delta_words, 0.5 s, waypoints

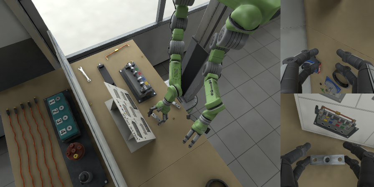R 139 1066 358, -39 82 -42, -73 0 68, 71, tips 18 -44 146, 18 44 147, -18 46 147, -18 -46 147. L 305 921 174, -37 75 -55, 60 65 48, 40, tips 18 28 147, 18 -28 147, -18 -27 147, -18 28 146. Base. Camera 1119, 3 89 46, 100 -3 0

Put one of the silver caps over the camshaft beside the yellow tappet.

R left 19 up 99 away 63 tipaway 5 ccw 22 tipright 3 open 1t500500500i500500500m500491500r500510500 L up 1 away 1 open 1t500500500i500500500m500500500r500500500
